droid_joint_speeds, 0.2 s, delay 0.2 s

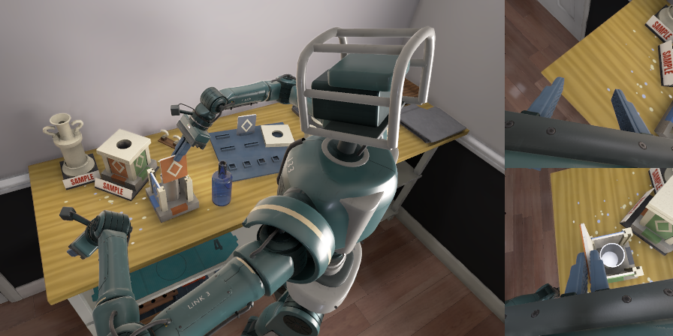R joints 80 29 -76 103 -103 65 10, 494 22 255, 28 53 -80, 89 -46 0, 6. L joints 76 72 -88 112 -131 55 57, 534 355 181, 64 5 -76, 8 -100 0, 70. Torso joints 487. Base. Camera -35 585 968, 31 -64 -70, -86 -51 9

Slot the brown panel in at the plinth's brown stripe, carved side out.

[0.00, -0.01, 0.00, -0.01, -0.01, 0.00, 0.00, 0.94, 0.00, 0.00, 0.00, 0.00, 0.00, 0.00, 0.00, 0.37, 0.000, 0.000, 0.000, 0.00]
